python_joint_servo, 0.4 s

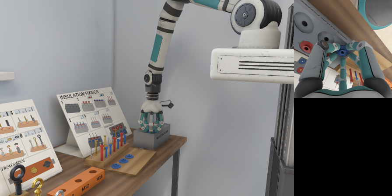R joints 32 59 102 1 18 -104, 476 -256 93, 0 0 -100, 32 95 0, 36, tips 0 -26 146, 25 -8 146, 15 21 146, -16 22 146, -25 -8 146. Torso joints 864. Base. Camera 99 858 432, 34 -93 -15, -94 -35 3
arm.servo_j([0.555, 1.037, 1.786, 0.013, 0.317, -1.818])
arm.gripper.move(0.036)
arm.move_thumb(0.000, -0.026, 0.146)
arm.move_index(0.025, -0.008, 0.146)
arm.move_middle(0.015, 0.021, 0.146)
arm.move_ring(-0.016, 0.022, 0.146)
arm.move_little(-0.025, -0.008, 0.146)
torso.move(0.864)
base.move(0.000, 0.000, 0.000)

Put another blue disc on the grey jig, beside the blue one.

arm.servo_j([0.469, 0.957, 1.866, 0.013, 0.318, -1.749])
arm.gripper.move(0.040)
arm.move_thumb(0.000, -0.028, 0.146)
arm.move_index(0.026, -0.009, 0.146)
arm.move_middle(0.016, 0.022, 0.146)
arm.move_ring(-0.017, 0.022, 0.147)
arm.move_little(-0.026, -0.009, 0.147)
base.move(0.000, 0.000, 0.001)
